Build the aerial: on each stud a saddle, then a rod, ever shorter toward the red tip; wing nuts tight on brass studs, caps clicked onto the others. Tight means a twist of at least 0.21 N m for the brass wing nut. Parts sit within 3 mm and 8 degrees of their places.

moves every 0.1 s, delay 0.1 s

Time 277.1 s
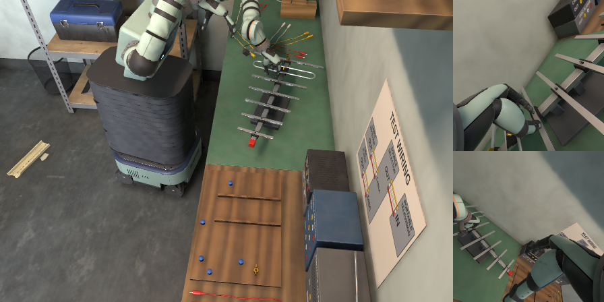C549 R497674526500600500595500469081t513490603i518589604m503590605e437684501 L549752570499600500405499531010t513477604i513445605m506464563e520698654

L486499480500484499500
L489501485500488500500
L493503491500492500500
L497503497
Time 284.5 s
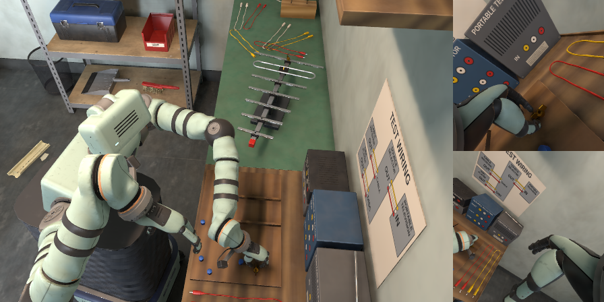C549 R477674342500600500595500469081t513490603i518589604m503590605e417684317 L525781376501600500400501509009t513476604i513445605m506464563e497712449

Lt500496500i500505500
Lt500496500i500505500
Lt500496500i501505500
Lt500496500i501505500
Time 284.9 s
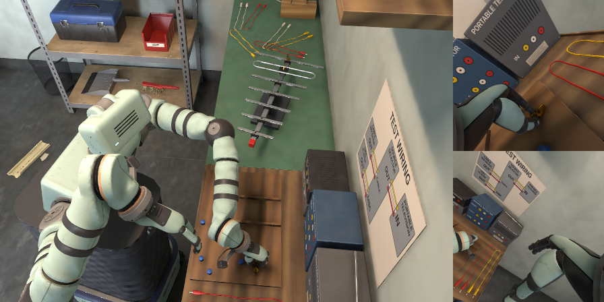C549 R477674342500600500595500469081t513490603i518589604m503590605e417684317 L525781376501600500400501509001t513471604i513451606m506464563e497712449

Lt500496500i501505500
Lt500496500i500505499
Lt500499500i500502499
Lt501495498i501506498m500500499
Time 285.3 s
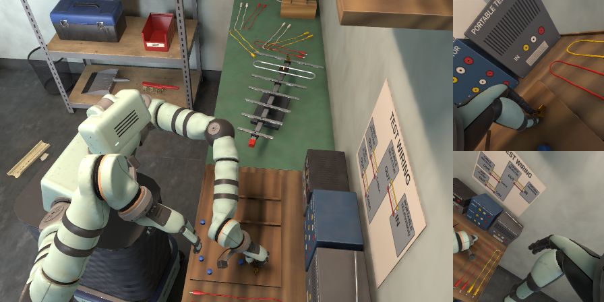C549 R477674342500600500595500469081t513490603i518589604m503590605e417684317 L525781376501600500400501509000t513468605i514455606m506464563e497712449

Lt501491496i502509496m500500497
Lt501489496i502511496
Lt501490496m500500497
Lm500500497
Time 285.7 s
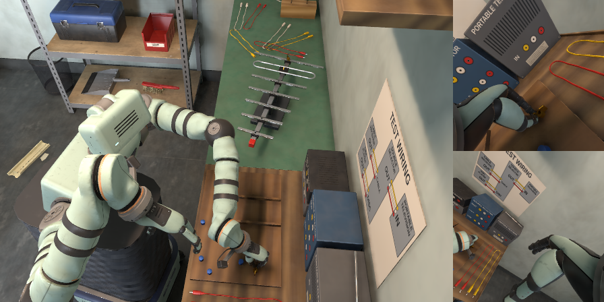C549 R477674342500600500595500469081t513490603i518589604m503590605e417684317 L525781376501600500400501509000t513467604i514456605m506464560e497712449

hold
Lt501491497m500500497
hold
hold
Lm500500497
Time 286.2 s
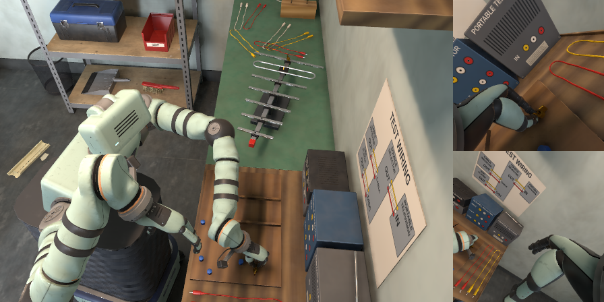C549 R477674342500600500595500469081t513490603i518589604m503590605e417684317 L525781376501600500400501509000t513467604i514456605m506464556e497712449

hold
hold
L501495506
L503490513m500499499
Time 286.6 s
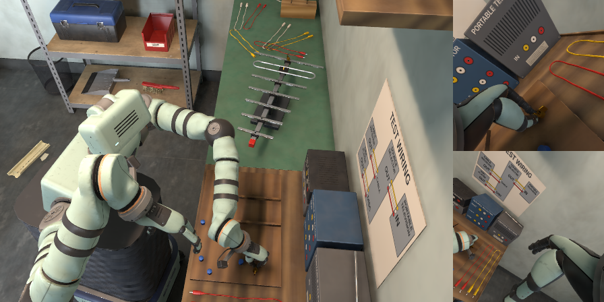C549 R477674342500600500595500469081t513490603i518589604m503590605e417684317 L525781376501600500400501509000t513467604i514456605m506464554e497712449

L506482523500501500500
L509475533500502500500
L511472541500502500500e509478540
L512472545500502500500
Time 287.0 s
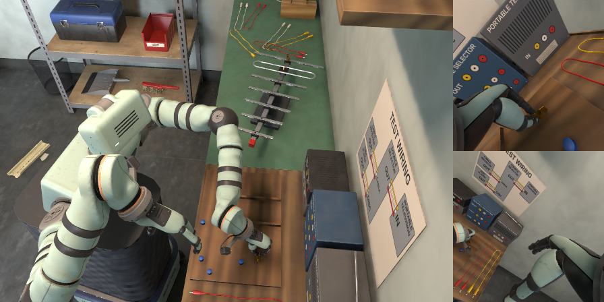C549 R477674342500600500595500469081t513490603i518589604m503590605e417684317 L528775385501600499401501511000t513467604i514456605m506463553e501706459

L513471546501502499500
L514471546501502499500
L514471546500502500500
L513472546500502500500
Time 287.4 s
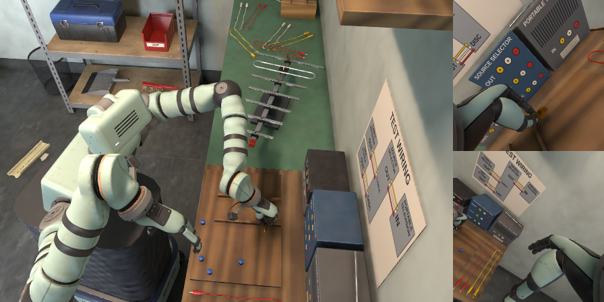C549 R477674342500600500595500469081t513490603i518589604m503590605e417684317 L534763404503600499401503514000t513467604i514456605m506463553e503697480

L514475548501503500500
L514479549501503500500
L515486551500502499500
L515492552500502499500t502490497
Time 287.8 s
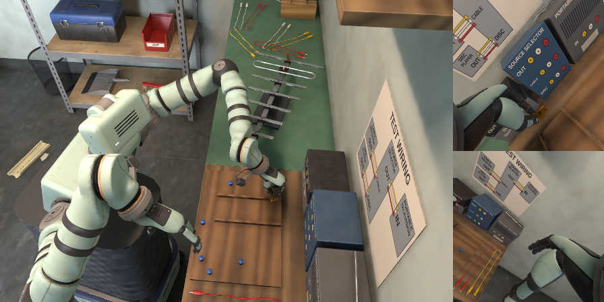C549 R477674342500600500595500469081t513490603i518589604m503590605e417685317 L541752425503600499402503518000t513467604i514456605m506463553e500695502

L515496552501502499500
L515498552500502499500e484507538
L515499552500503500500
L515498552501503500500
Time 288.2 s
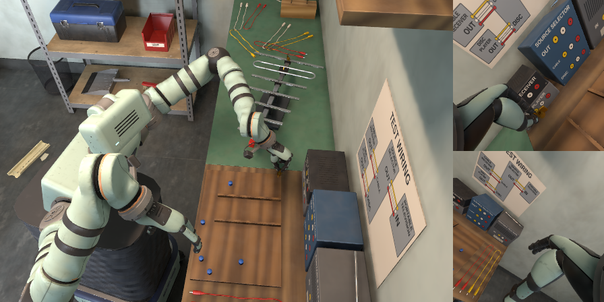C549 R477674342500600500595500469081t513490603i518589604m503590605e417685317 L548751447505600498402505521000t513467604i514456605m506463553e494698522

L515498552500502499500
L515498551500502499500
L515498551500502499500
L515499551500502499500
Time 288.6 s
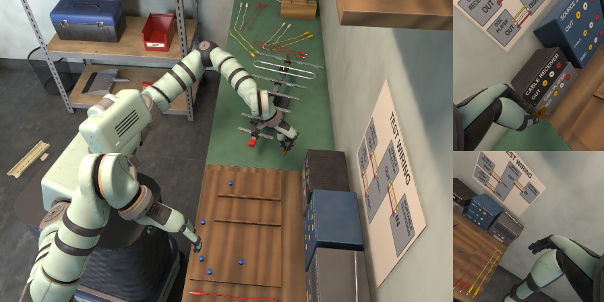C549 R477674342500600500595500469081t513490603i518589604m503590605e417685317 L556751470505600498403506526000t513467604i514456605m506463553e485702537

L515499551500503499500
L514498551500503499500
L514498551500502499500
L514498550501502499500
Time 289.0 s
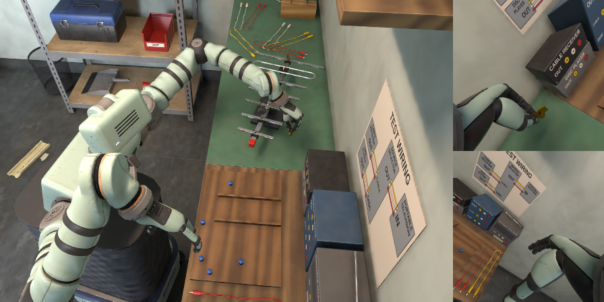C549 R477674342500600500595500469081t513490603i518589604m503590605e417685317 L563751493506600497405507529000t513467604i514456605m506463553e477705545

L513498546501502499500
L511498539500502499500
L508498528500502499500
L504498517
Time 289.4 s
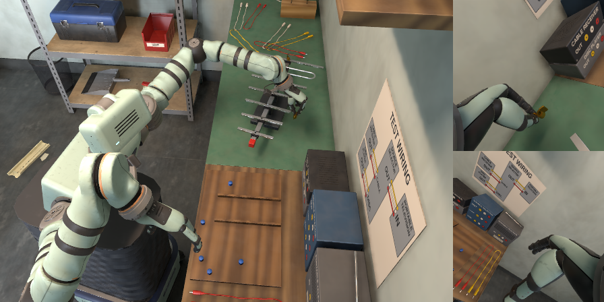C549 R477674342500600500595500469081t513490603i518589604m503590605e417685317 L569751513507600496406508532000t513467604i514456605m506463553e475707547

L501498507
hold
hold
Lt503490496
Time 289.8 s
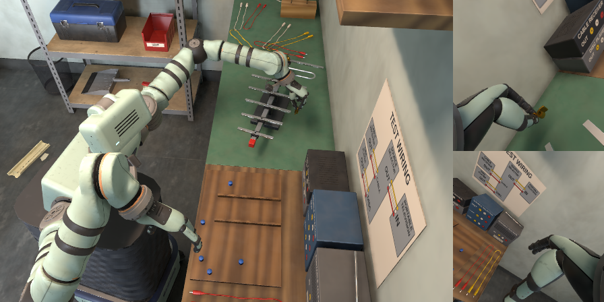C549 R477674342500600500595500469081t513490603i518589604m503590605e417685317 L571751518507600497406508533000t513467604i514456605m506463553e475707547

hold
L499498498e503497497
L498498497
hold
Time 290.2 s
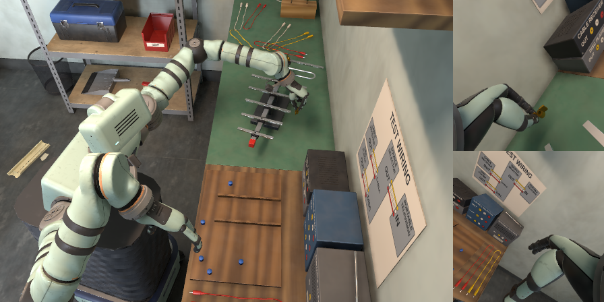C549 R477674342500600500595500469081t513490603i518589604m503590605e417684317 L571751517508600497406508533000t513467604i514456605m506463553e475707547

hold
hold
B499501500
B497508500
B493519500
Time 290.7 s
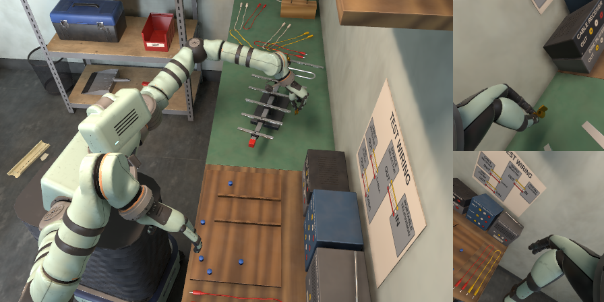C549 R477674342500600500595500469081t513490603i518589604m503590605e417684317 L571751517507600497406508533000t513467604i514456605m506463553e475706547

B489529500
B486539500
B483547499
B480553499
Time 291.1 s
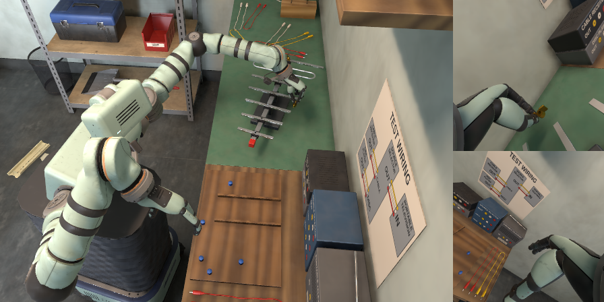C549 R477674355500600501595500469081t513490603i518589604m503590605e417684330 L570750530508600497406508533000t513467604i514456605m506463553e474706560

B479557500
L499498500 B478560500
B477561499
B478559499
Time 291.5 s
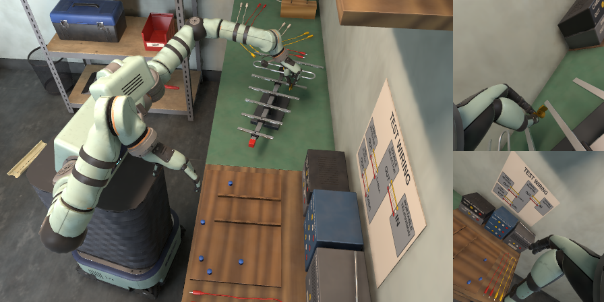C549 R475674381500600500595500469081t513490603i518589604m503590605e415684356 L569751556508600497406508534000t513467604i514456605m506463553e473706587

B480555500
B482549500
B484542500
B488533500
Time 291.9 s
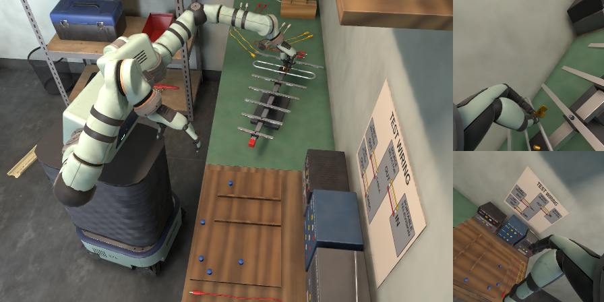C549 R474674408500600500595500469081t513490603i518589604m503590605e414685382 L568751582507600496406508534000t513467604i514456605m506463553e473706612

B492522500
B496511500
hold
hold
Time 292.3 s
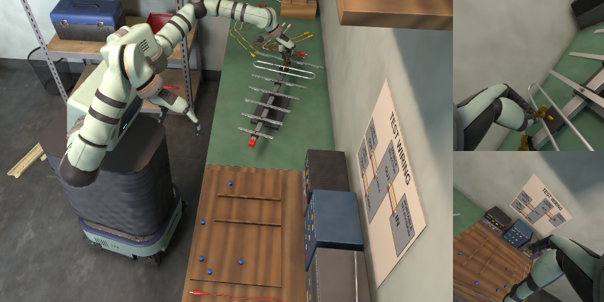C549 R474674419500600500595500469081t513490603i518589604m503590605e414685393 L568751594507600496406508534000t513467604i514456605m506463553e472706623

hold
hold
hold
hold
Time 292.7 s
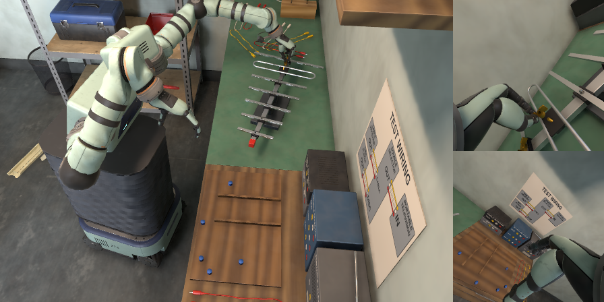C549 R474674418500600500595500469081t513490603i518589604m503590605e414684393 L568751593507600497406508534000t513467604i514456605m506463553e472706623

hold
hold
L497501499500500499500
L496504499
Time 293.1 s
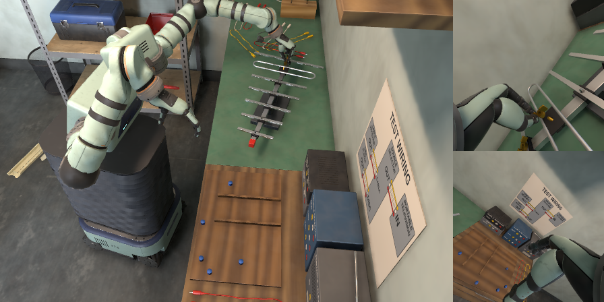C549 R474674418500600500595500469081t513490603i518589604m503590605e414684393 L568751593507600497406508534000t513467604i514456605m506463553e472706623

L496504499500500498500
L496504498
L497502499
L498500500
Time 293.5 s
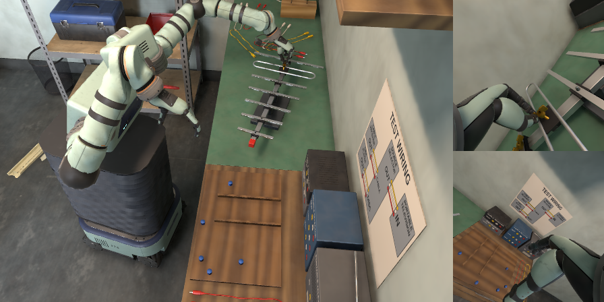C549 R474674418500600500595500469081t513490603i518589604m503590605e414684393 L567754592510599497406510534000t513467604i514456605m506463553e471707624

L499500500
L499501499
L499501499
L498501500
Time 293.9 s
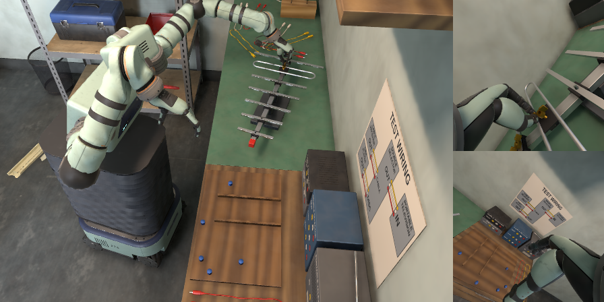C549 R474674418500600500595500469081t513490603i518589604m503590605e414684393 L567755592510599497406510534000t513467604i514456605m506463553e471707624

hold
L499500499
hold
hold
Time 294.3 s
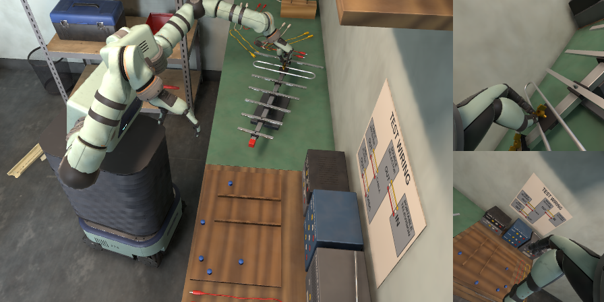C549 R474674418500600500595500469081t513490603i518589604m503590605e414684393 L567755592510599497406510534000t513466604i514456606m506463553e471707624

L498498499501500500500
L499496499
hold
L500499500
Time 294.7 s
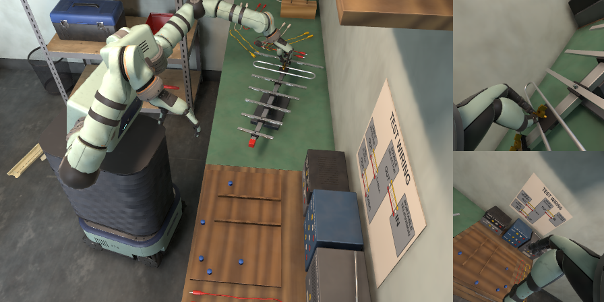C549 R474674418500600500595500469081t513490603i518589604m503590605e414684393 L567755592510600497406510534000t513467604i514456606m506463553e471707624

L499500501
L498499501
L497499500
L497499500
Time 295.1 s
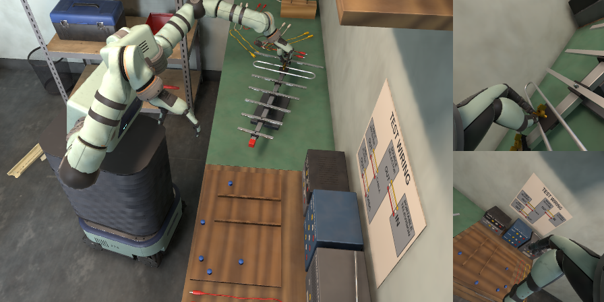C549 R474674418500600500595500469081t513490603i518589604m503590605e414684393 L567755593510599497406510534000t514467604i514456606m506463553e471707624

L497499499
L498499498t501491497
L500499498
hold
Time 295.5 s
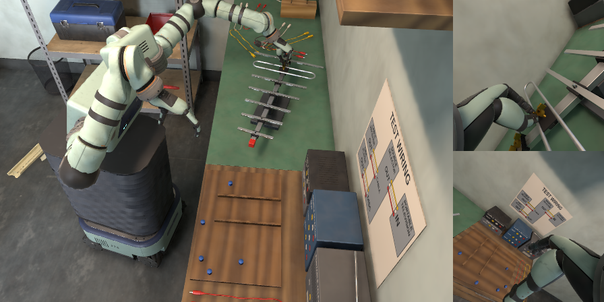C549 R474674418500600500595500469081t513490603i518589604m503590605e414684393 L566755592510599497406510534000t514466604i514456606m506463553e470707625

L501499500
hold
L499499500
L498499500
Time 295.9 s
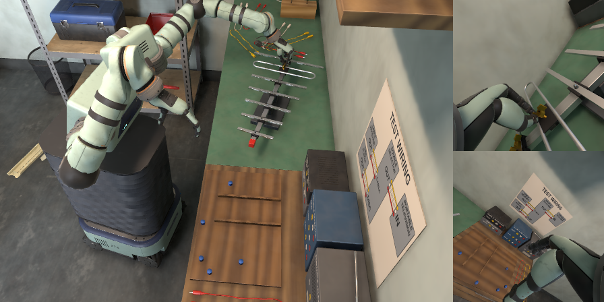C549 R474674418500600500595500469081t513490603i518589604m503590605e414684393 L567755592510600497406510534000t513467604i514456606m506463553e471707624

L498500500
L498501500
hold
hold
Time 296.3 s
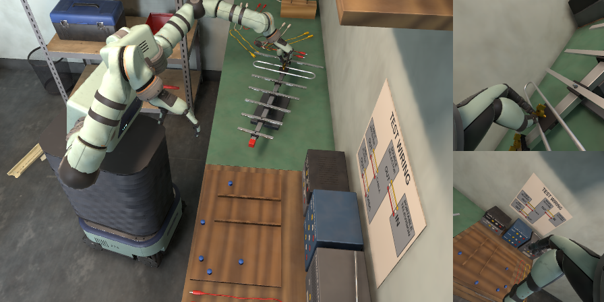C549 R474674418500600500595500469081t513490603i518589604m503590605e414684393 L567755592510599497406510534000t513466604i514456606m506463553e471707624

hold
L499498499
L499496499
L499494499
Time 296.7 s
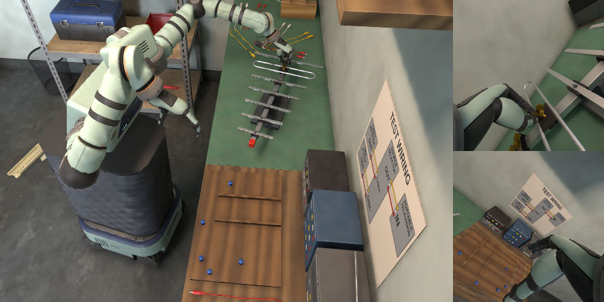C549 R474674418500600500595500469081t513490603i518589604m503590605e414684393 L567755592510600497406510534000t513466604i514456606m506463553e471707624

L499494500
L498495500
hold
hold
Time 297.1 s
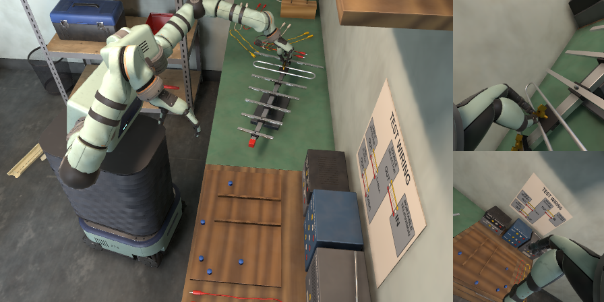C549 R474674418500600500595500469081t513490603i518589604m503590605e414684393 L567754592510600498406510534000t513467604i514456606m506463553e471707624

hold
hold
L499498500
L499498501
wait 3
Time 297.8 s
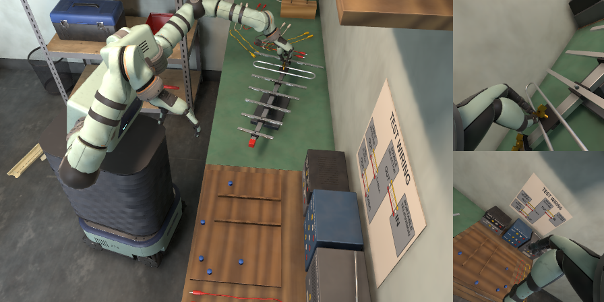C549 R474674418500600500595500469081t513490603i518589604m503590605e414684393 L567754593510600497406510534000t513467604i514456606m506463553e470707624

L499498499500500498500
L498498499501500498500
L498499499502499498500
L498499499501499498500
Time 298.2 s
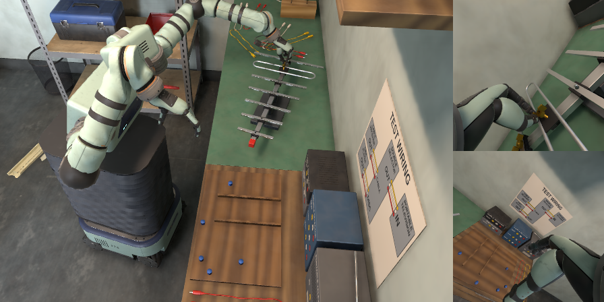C549 R474674418500600500595500469081t513490603i518589604m503590605e414684393 L566754593512599499407511534000t513467604i514456606m506463553e470707625

hold
L499499500
L499500500
L499501499
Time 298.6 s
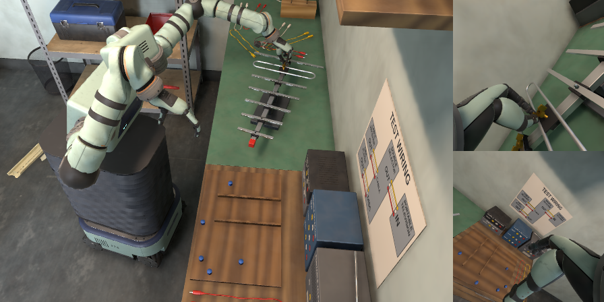C549 R474674418500600500595500469081t513490603i518589604m503590605e414684393 L566754593513599499406513533000t513467604i514456606m506463553e469707625

L499501499
L499501500
hold
L498500499
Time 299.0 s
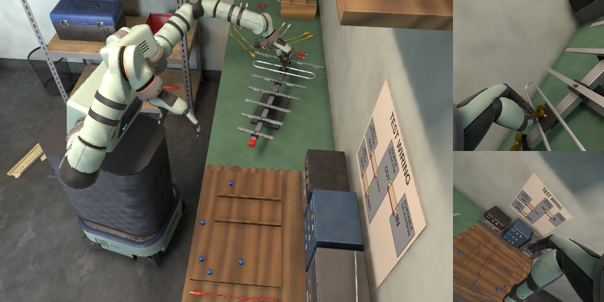C549 R474674418500600500595500469081t513490603i518589604m503590605e414684393 L566755593513599499406513533000t513467604i514456606m506463553e470707625

hold
L499499499
hold
L499497499
